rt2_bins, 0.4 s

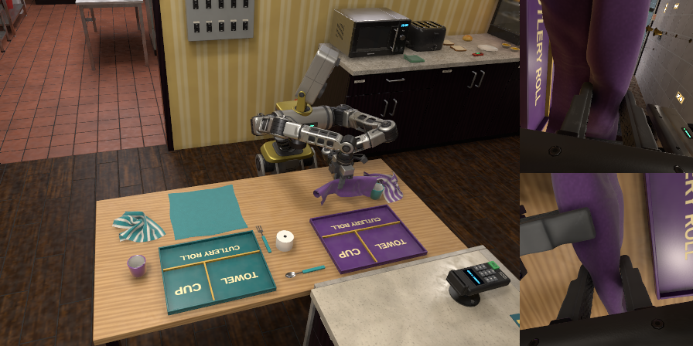R 497 -7 132, -7 0 -100, 100 -1 -7, 28. L 489 47 133, 100 -1 -4, 4 0 100, 29. Base. Camera 1708 -798 1178, -77 27 -58, 30 95 4

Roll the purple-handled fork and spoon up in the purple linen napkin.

0 128 128 128 128 128 128 203 128 128 128 128 128 128 197 128 128 128
